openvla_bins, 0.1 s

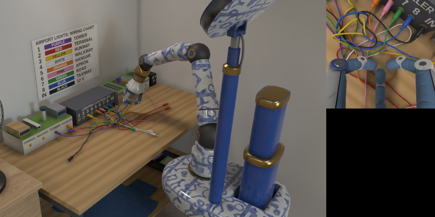R -180 -17 1939, -40 82 41, 45 -22 87, 8, tips 0 -16 132, 16 11 132, -1 0 120. Base. Camera 960, 4 -89 -46

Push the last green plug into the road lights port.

138 131 120 131 102 109 30 128 128 128 128 128 128 126 129 129 128 128 128
